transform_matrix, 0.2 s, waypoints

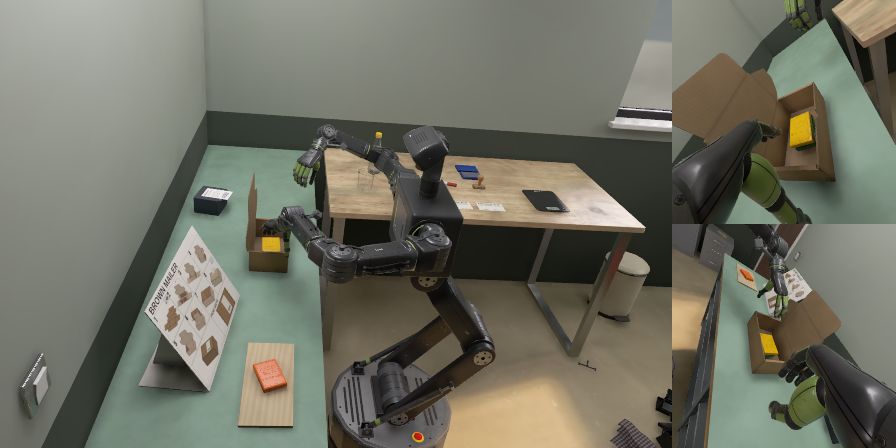R 404 -408 200, 11 14 -98, 56 81 18, 36, tips 15 21 124, 21 72 125, 4 72 125, -13 73 121, -28 75 110. L 507 -49 130, 6 -10 -99, -41 90 -12, 96, tips 15 21 118, 21 -111 122, 4 -115 120, -13 -116 117, -29 -113 96. Base. Camera 497 1510 1130, -10 -86 -50, -99 7 9
right matrix: -0.819 0.563 0.109 0.404 0.573 0.808 0.139 -0.408 -0.010 0.176 -0.984 0.200; gripper: 0.036; thumb: 0.015 0.021 0.124; index: 0.021 0.072 0.125; middle: 0.004 0.072 0.125; ring: -0.013 0.073 0.121; little: -0.028 0.075 0.110
left matrix: -0.908 -0.415 0.057 0.507 -0.419 0.902 -0.101 -0.049 -0.009 -0.116 -0.993 0.130; gripper: 0.096; thumb: 0.015 0.021 0.118; index: 0.021 -0.111 0.122; middle: 0.004 -0.115 0.120; ring: -0.013 -0.116 0.117; little: -0.029 -0.113 0.096
base: 0.000 0.000 0.000

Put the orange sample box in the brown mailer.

right matrix: -0.819 0.563 0.108 0.404 0.573 0.807 0.140 -0.409 -0.009 0.176 -0.984 0.200; thumb: 0.016 0.021 0.124; ring: -0.013 0.072 0.121
left matrix: -0.885 -0.463 0.052 0.503 -0.466 0.880 -0.097 0.002 -0.001 -0.110 -0.994 0.131; index: 0.022 -0.115 0.120; little: -0.028 -0.113 0.096
